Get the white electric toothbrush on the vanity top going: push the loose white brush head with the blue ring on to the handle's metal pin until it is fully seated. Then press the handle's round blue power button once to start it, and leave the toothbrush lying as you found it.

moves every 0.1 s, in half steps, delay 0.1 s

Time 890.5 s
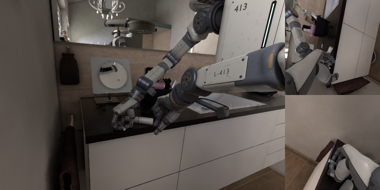C514 R483575390502599486410496458002t518534606i519557608m506543574r490540566l478539560e541500457 L517558363452587507485500401036t515478624i524427625m507428625r490460566l478461560e554493276

R500502500t500501499i500498498r500500499
Rt500503498i500497497m500500498r500500498l501500498
Rm500500497r500500497l501500497
R500504500t501505498i501495498m500500497r500500497
Rm500500497l500501498
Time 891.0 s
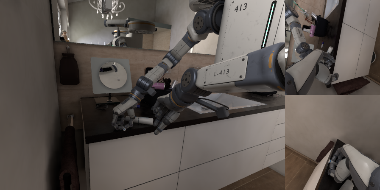C514 R483575390502599486410496458000t517534606i519556608m506543572r490540564l479539558e541500457 L517558363452587507485500401036t515478624i524427625m507428625r490460566l478461560e554493276

Rr500501498
hold
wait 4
R494478505503492501500
R486456512504482503500
R475460517505472504500
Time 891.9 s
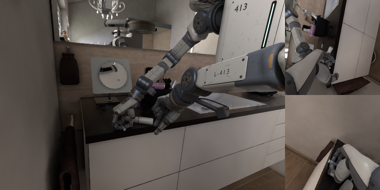C514 R483574390502599486410496456000t518535606i519555608m506543570r490541562l479540556e540499457 L517558363452587507485500401036t515478624i524427625m507428625r490460566l478461560e554493276

R471480522507464505500t500505498i501495497m500501498r499500499l500500499 L499500507
R470490524508462507500 L498500539500500504500
R472494525508464507500t500506498i501493497m500500498r500501498l500500498 L494502572501500506500
R478496527505466506500t500507497i501493496m500500498r500501498l500501498 L493502584501500506500
R484496526504468507500 L493500580501498506500
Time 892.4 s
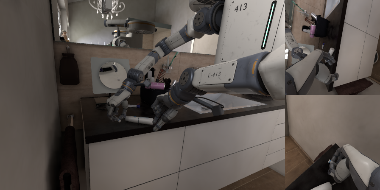C514 R476568396500600493428495430000t518535606i519555608m506544568r490541561l478540555e529484459 L516559371450586508485500401036t515478624i524428625m507428625r490460566l478461560e552498282

R486498525504470507500t501509496i502491495m500501498r500501498l500501498 L495500574501498506500
R488500524504468507500 L495502579501500506500
R488500524505466509500t501510495i502490494m500500498r500501498 L492504581501500506500
R489502530505464509500 L491504574503500505500e501528569
R489504535503462510500 L490504564e514534563
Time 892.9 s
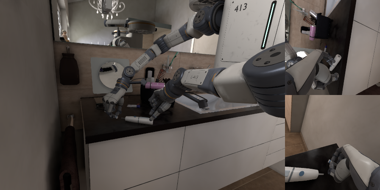C514 R471568403494600497452494413000t518535606i520555609m506545565r490543558l478541552e527482459 L514559393445583507486499401036t515478624i524428625m507428625r490460566l478461560e548506301

R494508532500466509500m500501499r500500499l500500499 L491504545e518530549
R498512526502472508500e509524495 L494504532e516524537
R504514516503482505500 L496502518e511514521
R512516505
R509510500501498502500
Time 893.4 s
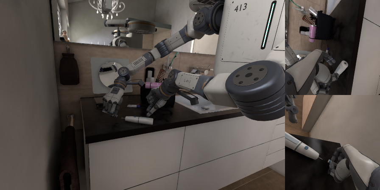C514 R470570411488599496477494403000t518535606i520555609m506545563r490543556l478541551e529487458 L512560405444583508486500401036t515478624i524428625m507428625r490460566l478461560e552513313

hold
hold
hold
L503514501e513514504
L504526500e527526509
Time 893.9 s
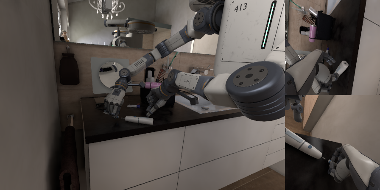C514 R471571411487599496478494403000t518535606i520555609m506545563r490543556l478541551e529488458 L512560405444583508486500401036t515478624i524428625m507428625r490460566l478461560e552513313

L504534500e533528512
L503530501500498500500e529524512
L502526499e521516510
L500520500e510508506
L500514500
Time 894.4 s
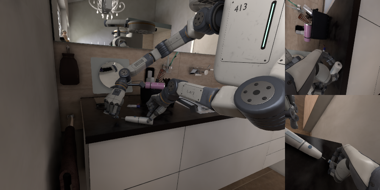C514 R471571411487599497478494403000t518535606i520555609m506545563r490543556l478541551e529488458 L513568404444583508486500401036t515478624i524428625m507428625r490460566l478461560e559519316

L501510502
hold
L500502500
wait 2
Lt500495500i500505500m500505500
hold
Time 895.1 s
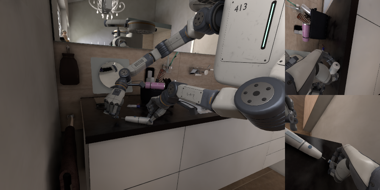C514 R471571411487599497478494403000t518535606i520555609m506545563r490543556l478541551e529488458 L513570405444583508486500401035t515478624i524428625m507428625r490460566l478461560e559519316

Li500505500m500505500
Lt500496500i500505500m500505500
Lt500499500i500501500m500505500
Li500501500m500501500
Lt501491498i499504499m499503498r500500499l500500499
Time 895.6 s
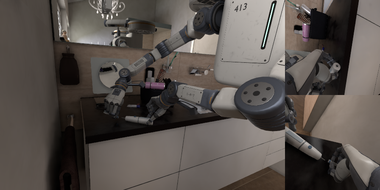C514 R471571411487599497478494403000t518535606i520555609m506545563r490543556l478541551e529488458 L513570405444583508486500401025t515475625i524433626m507435626r490460566l478461560e559519316

Lt502481495i499509498m499507497r500500497l501500497
Lt502477492i498512496m499510495
Lt502478493r500500497l501499497
Lt502478493i498513496m500512496r500500497l501499497
Lm500511496
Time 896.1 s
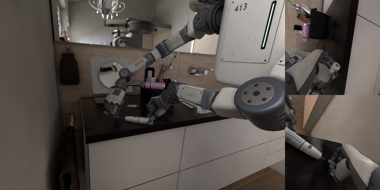C514 R471571411487599497478494403000t518535606i520555609m506545563r490543556l478541551e529488458 L513570405444583508486500401022t515472624i523434625m506435625r490460562l479460556e559519316

Lr500500497l500500498
hold
Lr500499497l500500498
R503500501500498500500
R510498502499494498500
R514498502499494498500 Lr500499498l500499499
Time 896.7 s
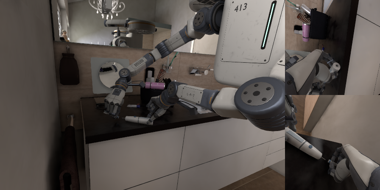C514 R471571411487599496479494402000t518535606i520555609m506545563r490543556l478541551e530488458 L513570405444583508486500401022t515472624i524434625m506435625r490459558l479460552e559519316

R514498502
R513500500
R511500499 Li499512497r499498499l500499499
R508500498
R502502499
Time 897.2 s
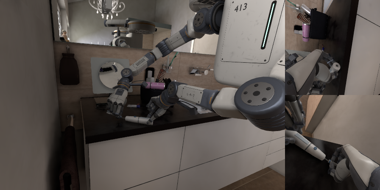C514 R475571411488599496481494402000t518535606i520555609m506545563r490543556l478541551e531486459 L513570405444583508486500401022t515472624i524435625m507435625r490457556l478459551e559519316

hold
R501504502
R500504500
R499504498
hold
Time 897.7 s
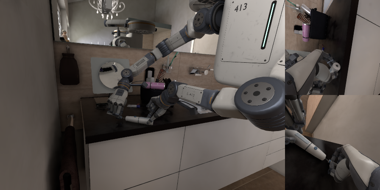C514 R475572411488599496481494402000t518535606i520555609m506545563r490543556l478541551e531486459 L513570405444583508486500401022t515472624i525435626m507435625r490457556l478458551e560519316

R500502500
hold
R499504498
R499504498499500494500
R501504502496500479500t502510495m500500499
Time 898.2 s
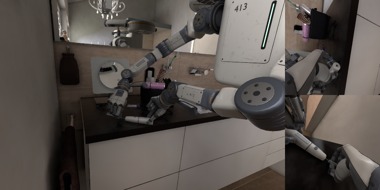C514 R475572410489599496481494402000t518535606i520555609m506545563r490543556l478541551e531487459 L513570405444583508486500401022t515472624i525435626m507435625r490457556l478458551e559519316

R501502502495500469500
R503502501494500467500
R502500499495500478500
R502500499499500489500
hold
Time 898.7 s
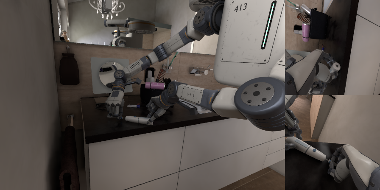C514 R476573411511599492480494402000t518535606i520555609m506545562r490543556l478541551e527492454 L513570405444583508486500401022t515472624i525435626m507435625r490457556l478458551e560519316

hold
R505498497 L498500501
R510498497 L496500502
R513498498 L494500501
R513500498 L492500502
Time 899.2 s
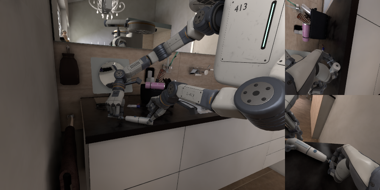C514 R477573410512599492480495402000t518535606i520555609m506545562r490543556l478541551e527492454 L513570405444583508486500401022t515472624i525435626m507435625r490457556l478458551e559519316

R514500497
R514500497 L491500500
hold
R510500497499498498500
hold
R508502498
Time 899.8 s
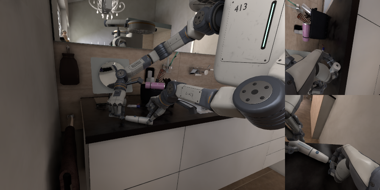C514 R479572410511599492480495402000t517536606i520555609m506545562r490543556l478541551e528491456 L513570405445583508486500401022t516472624i525435626m507436625r490457556l478458551e559519317

Rt504512494i501488491m500500501 L491502500t501473490i497514495m499512495
R514502497t505517490i503483487l501500500 L489502501t502467487i496518494m499515494
R519502497t505519489i503481486 L487502500t502466486
R522502495 L484502499m499516494
R526504494 L482502500
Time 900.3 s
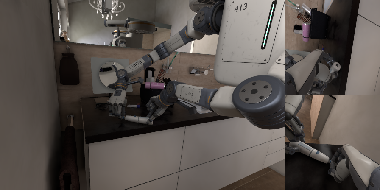C514 R480572410511599492480494402000t517536606i519555609m506545563r490543556l478541551e528490456 L512570405445583508486500401021t516472624i524435626m507436625r490457556l478458551e559519317

R527504495i505481485 L480502501
R527504495 L479502499
R527506495t504519488m500500499 L479502499t502467486m498517493
hold
hold
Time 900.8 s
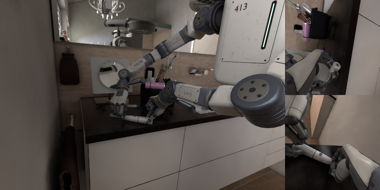C514 R482572410510599492479494402000t515537606i518556610m506545563r490543556l478541551e529489457 L512570406446583508486500401021t518471624i523434626m506436625r490457556l478458551e558518317

hold
R521506498 L480502497
hold
R515506499 L487502496
R504508500 L493502495
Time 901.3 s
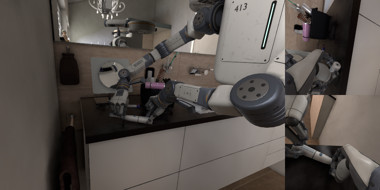C514 R482571409510599492479494402000t515537605i518556610m506545562r490543556l478541551e529488458 L512570406446583508486500401021t518471624i523434626m506435625r490457556l478458551e558518318

R496506502 L497502495
R492504502 L502502495
R493502504
R495500503t503514492i504483488r500501499l500501499
Ri504484488 L503500501t504467486m500518491
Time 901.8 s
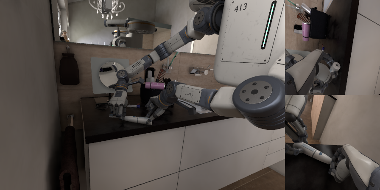C514 R481573410513599492480495402000t516537606i518555610m506545562r490543556l478541551e528491456 L512570405444583508486500401021t515471624i523434626m505435626r490457556l478458551e559519317

Rt503516490i504483487
Rt502513493i503486491
Rt501505498i501495497
Rt500499500i500501500 Lt505467486
Rt500497500i500503500
Rt499495500i499505500
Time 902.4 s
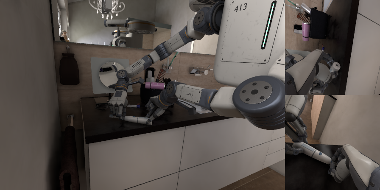C514 R481572410512599492480494402000t517536606i518556610m506545562r490544556l478542550e528491456 L512570405444583508486500401021t516471624i523434626m506435626r490457556l478458551e559519317

Rt499490501i498512498m500499505r500500503l500499501 L502500499
Rt501494501i499510498m500499506r500499504l500499504
Rt501498500i500505499m500500506r500497507l500498504
Ri500499500m500500506r500498504l501498506
Ri500498500m500499505
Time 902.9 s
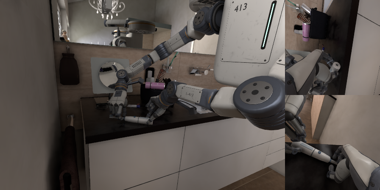C514 R480572410512599492480495402013t517528607i517567608m506545569r490541561l478541554e528490456 L512570405444583508486500401021t517471624i523434626m506435626r490457556l478458551e559519317

R500496500m500499504r500500502l500500503 Lt505467486i498519493
R500472500l500500502
R504448500499500498500r500500502
R530454505501500488500m500500501r500500502
R556476512504500478500
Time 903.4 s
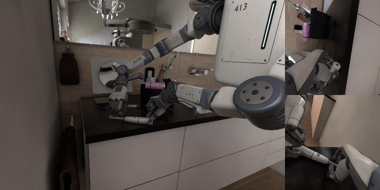C514 R481565410513599492480495402011t517529606i517566608m506543574r490541564l478540559e528486458 L512570405444583508486500401021t519471624i523434626m506436625r490457556l478458551e559519317

R558490513504500478500r500499501
R546494510503500480500r500499501
R533498508502500486500
R522502504502498490500
R510502502
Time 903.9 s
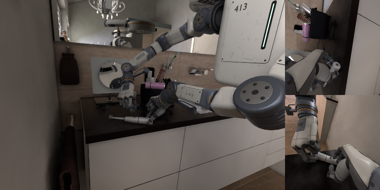C514 R494563413530595495480501402011t517529606i517566608m506543574r490540566l478540559e530478461 L512570405444583508486500401021t519471624i523434626m506436625r490457556l478458551e559519317

hold
hold
R512508496
R521514492
R515518495
R505516497
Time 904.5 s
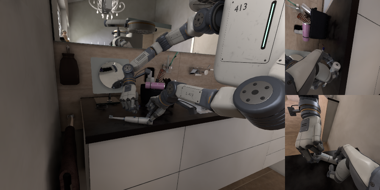C514 R497565412531595496481502402011t517529606i517566608m506543574r490540566l478540559e530478462 L512570405444583508486500401021t519471624i523434626m506436625r490457556l478458551e559519317

R500516500
R498514501
R500514500
R500510500
hold
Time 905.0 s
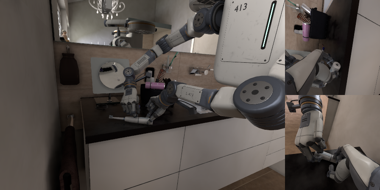C514 R498569412531595495481502402011t517529606i517565608m506543574r490540566l478540559e530482461 L512570405444583508486500401021t519471624i523434626m506436625r490457556l478458551e559519317

hold
R501494502
R501480502 Lt502467485m500516492
R500462500
R500450500
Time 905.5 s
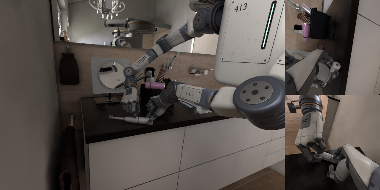C514 R498567412531595496481502402011t517529606i517566608m506543574r490540566l478540559e530480461 L512570405444583508486500401021t519471624i523434626m506436625r490457556l478458551e559519317

R500450500
R500456500
R498472501
hold
R500500500
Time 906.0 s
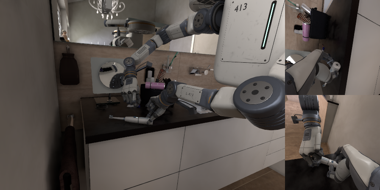C514 R498556412531595496481502402011t517529606i517566608m506543574r490540566l478540559e530469463 L512570405444583508486500401021t519471624i523434626m506436625r490457556l478458551e559519317

hold
Rt500499500
Rt501497504i500504506m499500504
Rt501487514i500516515m499505523
Rt501476517i502530516m498528543
Rt500467512i503530509m498552543
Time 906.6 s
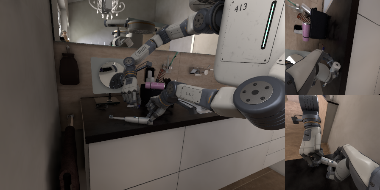C514 R498556412531595496481502402026t518520616i517577620m506545590r490540566l478540559e530469463 L512570405444583508486500401021t519471624i523434626m506436625r490457556l478458551e559519317

Rt498473503i506521501m499553525
Rt497484499i505509499m503533507
Ri503504499m503516500
Rm502507500
Rt499503501i500497501m501496500 Lt502471489i499516495m499514493
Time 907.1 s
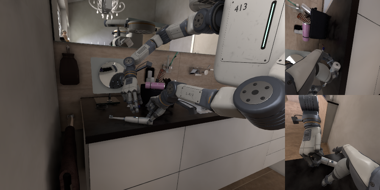C514 R498556412531595496481502402096t516488623i523606624m506604625r490540566l478540559e530469463 L512570405444583508486500401021t519471624i523434626m506436625r490457556l478458551e559519317

Rt499515501i500488501m500488500 Lt501487497i499507499m500506498
Rt500515501 Lt500501500i500499500m500499500
Rt500511500i500489500m500489500 Lt500503500i499497500m500497500
Rt500510500i500490500m500488500 Lt500504500i500496500m500495500
Rt500513500i500489500m500488500 Lt499509500i500492500m500490500r500502504l500501503
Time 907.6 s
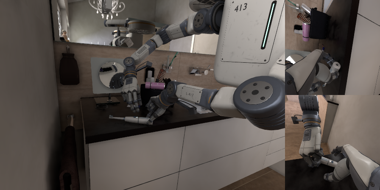C514 R498556412531595496481502402072t515504625i523591626m506590626r490540566l478540559e530469463 L512570405444583508486500401026t518474624i523431626m506434625r490457556l478458551e559519317

Rt500513500i500490500m500488500 Lt498507500i500493499
Rt500510500i500490500m500489500 Lt497504500i500497499m500496500r500502507l501502506
Rt500503500i500490500m500495500 Ll501501503
Rt500502500i500495500m500496500 Lr500500504
Rt500500499 Ll500500502
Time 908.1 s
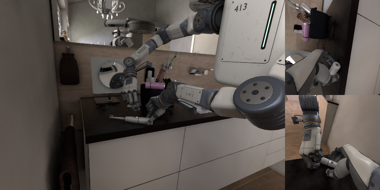C514 R498556412531595496481502402041t515518625i523574626m506574626r490540566l478540559e530469463 L512570405444583508486500401041t516481624i523425625m506426625r490459563l478460556e559519317

Rt501510498i500495499m500493498r500501499l501500499 Lr500500502
Rt500502499i500497499m500498499r499500500l501500501
Rt500510499i500494499m500495499r500500498l500500499 Ll501500502
Rt499497501i500502500m500503501r500500501l500500501 Lr500500501
hold
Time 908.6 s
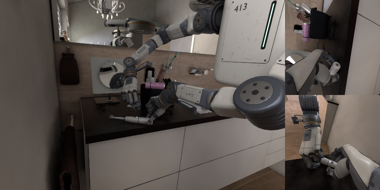C514 R498556412531595496481502402028t515526623i523569625m506569624r490540565l479540559e530469463 L512570405444583508486500401041t515481624i523425625m506426625r490459565l479461559e559519317

Rt500495501r500500501
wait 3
Re500500500
Re501502502
Re505506504
Re517522507
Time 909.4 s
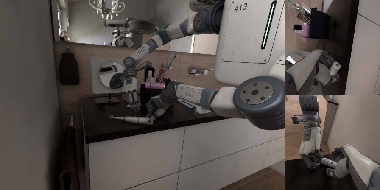C514 R498556412531595496481502402036t515521624i523572625m506572625r490540566l479539560e530469463 L512570405444583508486500401041t515481624i523425625m506426625r490459566l479461559e559519317

Re524532508
Re526536507
Re527540504
Re528544502
R499500498e529548499
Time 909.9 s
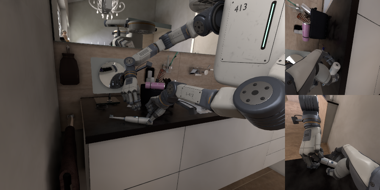C514 R498556412531595496481502402036t515521624i523572625m506572625r490540566l479539560e535477464 L512570405444583508486500401041t515481624i523425625m506426625r490459566l479461559e559519317

Re527550495
Re527550491
Re525552487
Re523552484
R501500497500510500500e529544487 L500496500
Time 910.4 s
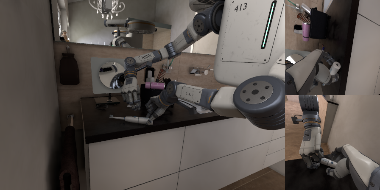C514 R498556412531595496481502402036t515521624i523572625m506572625r490540566l479539560e543490463 L512570405444583508486500401041t515481624i523425625m506426625r490459566l479461559e559519317

R501498497500536500500e550528497 L500482500
R502498499500558500500 L502466499
R501498502500568500500 L504450498
R500498500500568500500 L503446483
R501498497500568500500e572498499 L504456446
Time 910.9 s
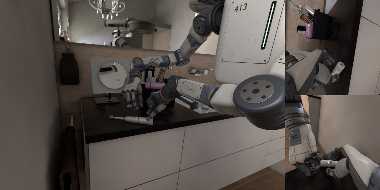C514 R498555412527595485446502416036t515521624i523572625m506572625r490540566l479539560e557498462 L513563405444583508486500401040t515481624i523425625m506426625r490459566l479461559e558518315

R503498496500568500500 L507470416500498496500
R503498496502568499500e572516479 L505478403500492491500
R503500496502568499500 L503482404500488487500
R501500497501570502500 L500484403499486485500
R503498496501568502500 L498486403499486485500
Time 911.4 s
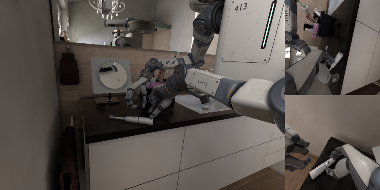C514 R498555411513595472407502464036t515521624i523572625m506572625r490540566l479539560e576501457 L514555384449586506491501400040t515481624i523425625m506426625r490459566l479461559e560515296

R500496496502568499500 L498486404501484484500
R503498496502568499500 L498486404501484484500
R507502496502570499500e540552403 L499488402500484482500
R514504493502570499500e533536418 L499486402500484482500
R521504492502568499500e525522435 L498486404500486482500
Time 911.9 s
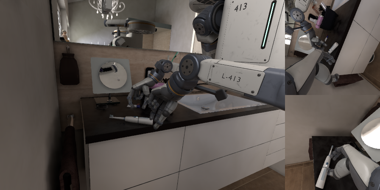C514 R498554410493595470404502527036t515521624i523572625m506572625r490540566l479539560e591515436 L514551358462592500506502400040t515481624i523425625m506426625r490459566l479461559e567507277

R523504493503568501500e519518441 L498488411499486485500
R525506492503568501500e509518444 L498490425500488487500
R525506492502568499500e495520451 L500492442499490489500
R525508492502568499500e482522460 L499494458499494494500
R525512492502568499500e471524465 L499496471500496496500
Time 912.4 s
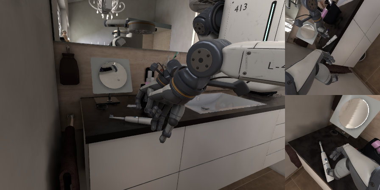C514 R504555407477595481438501579036t515521624i523572625m506572625r490540566l479539560e595520420 L515548336475597496518501402040t515481624i523425625m506426625r490459566l479461559e574499265

R523512493502568499500e461528468
R521512494502564499500e455526473
R519510493502554499500e457522482
R513508495502542499500e466516481
R510506497502530499500e474510489
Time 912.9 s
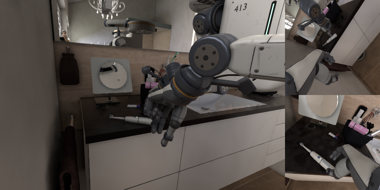C514 R510558405471596497493501600036t515521624i523572625m506572625r490540566l479539560e586527412 L515547332477597496520500402040t515481624i523425625m506426625r490459566l479461559e576497264

R508504498499520498500e480506497
Re489504501
R500502500
hold
hold
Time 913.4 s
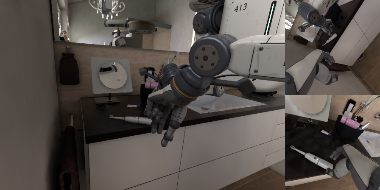C514 R512559405471596502509501600036t515521624i523572625m506572625r490540566l479539560e581528411 L515547332477597496520500402040t515481624i523425625m506426625r490459566l479461559e576497264

R500514500502502504500
R502526499502504508500
R502532499501504511500
R502530499500502509500
R502526499501502506500
